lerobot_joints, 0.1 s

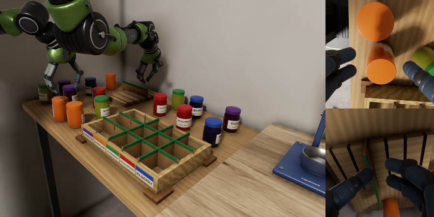R joints -23 23 72 -5 -54 -146, 638 52 120, 0 30 -96, -100 4 1, 13, tips 0 -16 145, 12 15 146, -12 15 146. L joints -51 -28 132 -31 -78 -129, 279 71 141, 0 1 -100, 100 1 0, 56, tips 0 37 145, 12 -36 146, -12 -36 147. Torso joints 785. Base. Camera -22 -689 380, 67 63 -38, 70 -71 5
{"right_j1.pos": -23.3, "right_j2.pos": 23.4, "right_j3.pos": 72.2, "right_j4.pos": -5.2, "right_j5.pos": -53.5, "right_j6.pos": -146.4, "right_grip.pos": 10, "right_thumb_x.pos": 0.0, "right_thumb_y.pos": -15.7, "right_thumb_z.pos": 145.3, "right_index_x.pos": 11.5, "right_index_y.pos": 14.5, "right_index_z.pos": 146.2, "right_middle_x.pos": -11.5, "right_middle_y.pos": 14.6, "right_middle_z.pos": 146.5, "left_j1.pos": -50.6, "left_j2.pos": -28.2, "left_j3.pos": 132.0, "left_j4.pos": -31.2, "left_j5.pos": -78.0, "left_j6.pos": -129.4, "left_grip.pos": 45, "left_thumb_x.pos": 0.0, "left_thumb_y.pos": 37.1, "left_thumb_z.pos": 145.2, "left_index_x.pos": 11.5, "left_index_y.pos": -36.5, "left_index_z.pos": 146.5, "left_middle_x.pos": -11.5, "left_middle_y.pos": -35.8, "left_middle_z.pos": 146.7, "t1.pos": 785.5, "forward.pos": 0.0, "left.pos": 0.0, "turn_left.pos": 0.0}

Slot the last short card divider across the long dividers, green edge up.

{"right_j1.pos": -24.4, "right_j2.pos": 27.9, "right_j3.pos": 63.0, "right_j4.pos": -3.6, "right_j5.pos": -47.5, "right_j6.pos": -147.6, "right_grip.pos": 10, "right_thumb_x.pos": 0.0, "right_thumb_y.pos": -16.0, "right_thumb_z.pos": 145.0, "right_index_x.pos": 11.5, "right_index_y.pos": 14.2, "right_index_z.pos": 146.4, "right_middle_x.pos": -11.5, "right_middle_y.pos": 14.3, "right_middle_z.pos": 146.7, "left_j1.pos": -50.7, "left_j2.pos": -28.2, "left_j3.pos": 132.0, "left_j4.pos": -31.2, "left_j5.pos": -78.1, "left_j6.pos": -129.3, "left_grip.pos": 45, "left_thumb_x.pos": 0.0, "left_thumb_y.pos": 37.0, "left_thumb_z.pos": 145.0, "left_index_x.pos": 11.5, "left_index_y.pos": -36.7, "left_index_z.pos": 146.5, "left_middle_x.pos": -11.5, "left_middle_y.pos": -36.8, "left_middle_z.pos": 146.6, "t1.pos": 785.5, "forward.pos": 0.0, "left.pos": -0.1, "turn_left.pos": 0.0}
